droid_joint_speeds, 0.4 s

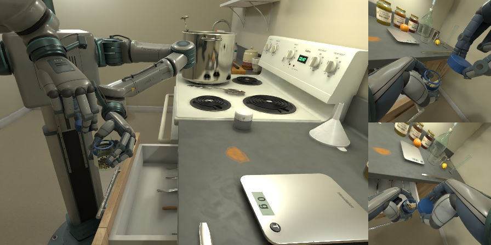R joints 126 37 72 111 63 75 -137, 531 -15 291, 2 1 -100, 97 24 3, 33, tips 16 20 122, 24 70 123, 5 67 122, -8 28 64, -17 31 56. L joints 94 51 69 131 -12 73 -32, 537 11 197, 49 -73 -47, -83 -56 1, 37, tips 16 -19 122, 23 -70 122, 6 -72 122, -8 -28 64, -17 -31 56. Torso joints 773. Camera 967 -77 489, -73 53 -44, 58 82 3

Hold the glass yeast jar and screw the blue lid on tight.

[-0.01, -0.06, 0.00, -0.05, 0.03, 0.02, 0.00, 0.80, -0.003, 0.000, 0.000, 0.000, 0.000, 0.000, 0.000, 0.000, 0.000, 0.000, 0.000, 0.000, 0.000, 0.000, 0.000, -0.01, -0.06, 0.00, -0.01, 0.03, -0.11, 0.01, 0.76, 0.000, 0.000, 0.000, 0.000, 0.000, 0.000, 0.000, 0.000, 0.000, 0.000, 0.000, 0.000, 0.000, 0.000, 0.000, 0.000]
